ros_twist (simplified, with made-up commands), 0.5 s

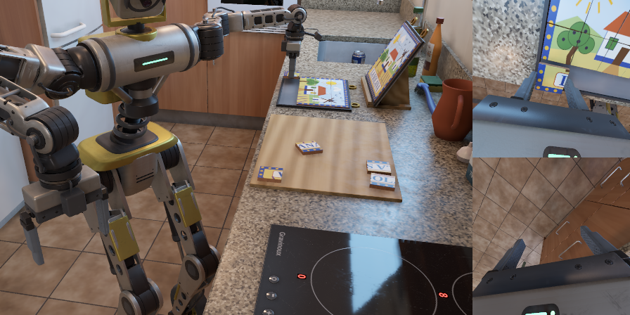R 410 -396 72, 0 0 -100, 0 100 0, 110. L -13 688 40, -1 0 -100, 60 -80 0, 55. Base. Camera 1072 -652 584, -63 62 -47, 69 72 1

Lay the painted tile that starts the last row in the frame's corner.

right_twist: {linear: {x: 0.000, y: 0.000, z: 0.000}, angular: {x: 0.00, y: 0.00, z: 0.00}}
right_gripper: {position: 0.110}
left_twist: {linear: {x: 0.006, y: 0.000, z: -0.009}, angular: {x: 0.02, y: 0.00, z: 0.00}}
left_gripper: {position: 0.049}
cmd_vel: {linear: {x: 0.000, y: 0.000}, angular: {z: 0.000}}
